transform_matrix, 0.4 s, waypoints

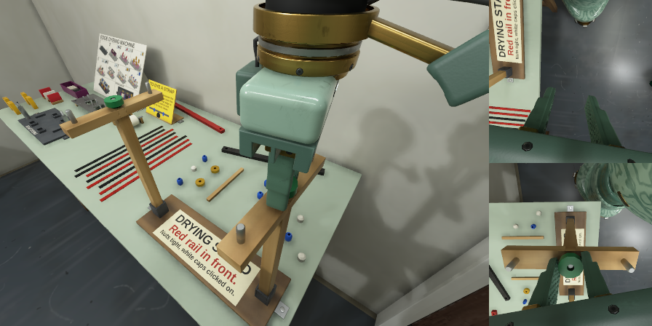R 332 -53 1143, 0 0 -100, -89 46 0, 29. L 323 295 1128, 0 0 -100, -69 72 0, 41. Base. Head -3 41. Camera 180 -4 1309, 75 -4 -66, -5 -100 0
right matrix: -0.464 -0.886 0.001 0.332 -0.886 0.464 -0.004 -0.053 0.003 -0.003 -1.000 1.143; gripper: 0.029
left matrix: -0.725 -0.689 0.004 0.323 -0.689 0.725 0.001 0.295 -0.003 -0.002 -1.000 1.128; gripper: 0.041
base: 0.000 0.000 0.000
head: -0.054 0.722

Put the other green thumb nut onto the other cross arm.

right matrix: -0.981 -0.192 -0.001 0.332 -0.192 0.981 -0.004 -0.053 0.002 -0.004 -1.000 1.142; gripper: 0.000
left matrix: -0.725 -0.689 0.003 0.323 -0.689 0.725 0.001 0.295 -0.003 -0.001 -1.000 1.128
